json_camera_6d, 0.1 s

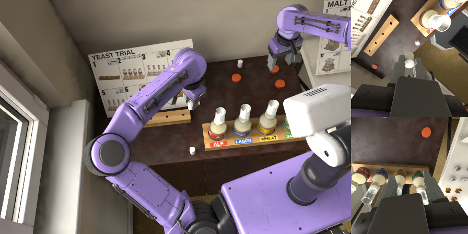R 368 -192 1086, 11 46 88, 94 -34 6, 57. L 53 -51 1030, 6 45 89, 62 68 -39, 21. Base. Camera 1193, -11 -46 -88
{"right": {"position": [0.368, -0.192, 1.086], "rotation": [-0.327, -0.820, 0.470, 0.938, -0.341, 0.058], "gripper": 0.057}, "left": {"position": [0.053, -0.051, 1.030], "rotation": [0.781, -0.578, 0.235, 0.621, 0.681, -0.389], "gripper": 0.021}, "base": [0.000, 0.000, 0.000]}

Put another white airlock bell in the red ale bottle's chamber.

{"right": {"position": [0.369, -0.192, 1.087], "rotation": [-0.327, -0.819, 0.471, 0.938, -0.341, 0.059], "gripper": 0.057}, "left": {"position": [0.114, -0.057, 1.018], "rotation": [0.808, -0.546, 0.223, 0.587, 0.710, -0.390], "gripper": 0.000}, "base": [0.000, 0.000, 0.000]}
